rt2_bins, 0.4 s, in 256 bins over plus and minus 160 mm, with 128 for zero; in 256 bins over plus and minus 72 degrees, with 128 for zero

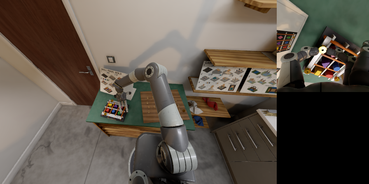R 511 380 920, -6 -2 -100, -95 -32 6, 21, tips 0 -24 157, 30 123 159, 0 20 159, -30 125 156. Base. Camera 14 164 1792, 60 6 -79, 9 -100 0

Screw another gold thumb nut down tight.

0 128 128 128 128 128 81 245 128 128 128 128 128 128 128 128 128 128 128 128 128 128 128
